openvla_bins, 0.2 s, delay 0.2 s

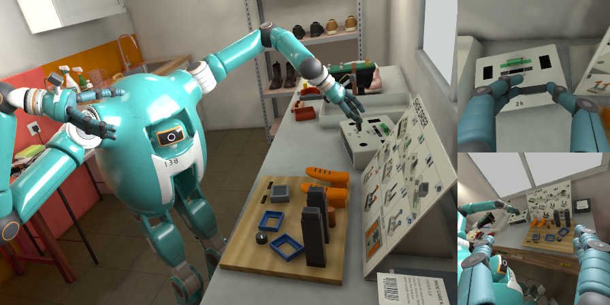R -265 -97 769, 97 9 23, 10 71 -69, 126, tips 0 -75 146, 12 74 147, -12 74 147. L 442 -128 1130, 75 62 21, -28 59 -76, 38, tips 0 28 146, 12 -24 146, -12 -29 147. Base. Camera 644, -20 -88 -44

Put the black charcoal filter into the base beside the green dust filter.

128 128 128 128 128 128 255 128 128 128 128 128 128 128 128 128 151 130 140 128 125 127 44 128 128 128 128 128 128 128 127 128 128 128 128
